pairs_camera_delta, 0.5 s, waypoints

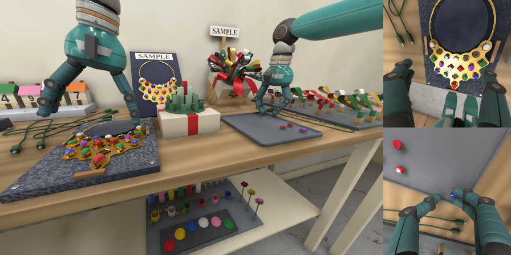R 282 -63 493, 0 92 39, -68 -28 67, 22, tips 0 -20 146, 12 19 147, -12 19 147. L -191 -28 273, -24 92 31, 92 12 36, 126, tips 0 75 146, 12 -74 147, -12 -74 147. Base. Head -16 23. Camera 1011, 0 -92 -38

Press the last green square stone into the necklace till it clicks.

R: position x=-8 y=-1 z=-3 rotation rx=+0.0 ry=+0.0 rz=+0.1 grip=+1 thumb thumb_x=+0 thumb_y=+0 thumb_z=+0 index index_x=+0 index_y=+0 index_z=+0 middle middle_x=+0 middle_y=+0 middle_z=+0 | L: position x=+0 y=+0 z=+0 thumb thumb_x=+0 thumb_y=+1 thumb_z=+0 | base forward=+0 left=+0 turn_left=+0.0
